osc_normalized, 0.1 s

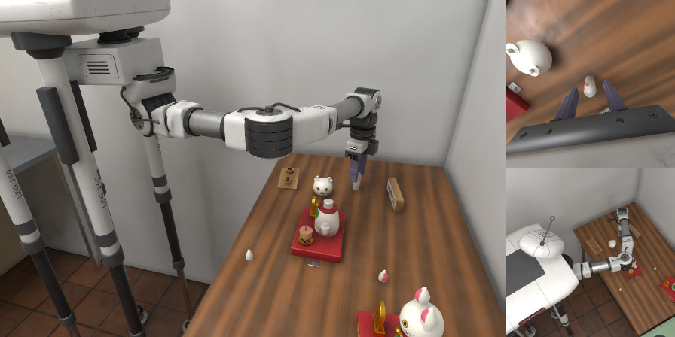R 781 148 50, 1 0 -100, 43 90 0, 46. Base. Camera 677 -744 531, -21 86 -47, 98 21 -4

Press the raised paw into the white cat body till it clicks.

[0.002, -0.001, -0.005, 0.000, 0.000, 0.000, 0.86, 0.000, 0.000, 0.000]
